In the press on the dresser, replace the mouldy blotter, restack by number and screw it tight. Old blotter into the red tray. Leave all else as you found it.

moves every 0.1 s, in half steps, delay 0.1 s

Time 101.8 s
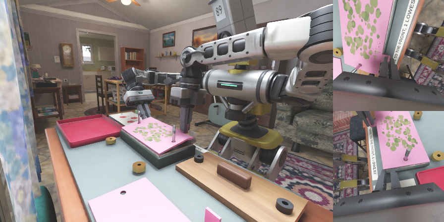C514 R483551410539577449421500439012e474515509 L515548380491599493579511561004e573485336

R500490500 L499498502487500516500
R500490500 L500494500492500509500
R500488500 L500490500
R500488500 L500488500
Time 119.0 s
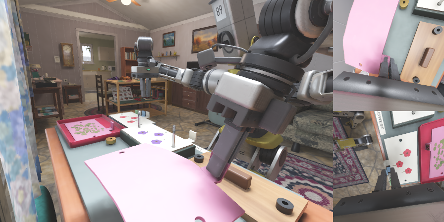C514 R477532441500600500421500438012e476500510 L518535307466594502573525564004e605497321

L494482600
L494496606
L493500607e492482507
L493502607e485478509
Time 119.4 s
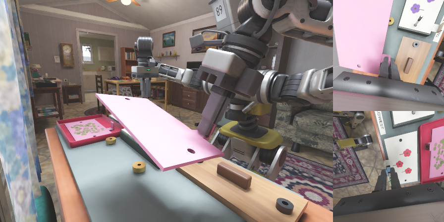C514 R477532441500600500421500438012e476500509 L517529327467594501573525564004e605494322

L495502609e477478510
L493500607e470476512
L493498607
L494500606
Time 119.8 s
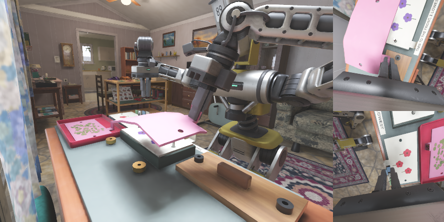C514 R477532441500600500421500438012e476500509 L516529351467594501573525564004e601489324

L494500603
L495500596
L496504572e464476522
L496508546
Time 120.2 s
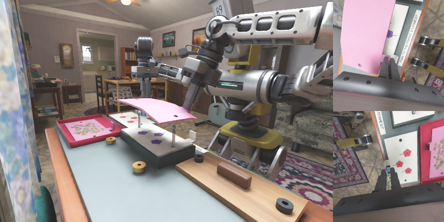C514 R477532441500600500421500438012e476500509 L515529374467594501573525564004e590483329

L498514524
L500518510
L500514503
hold
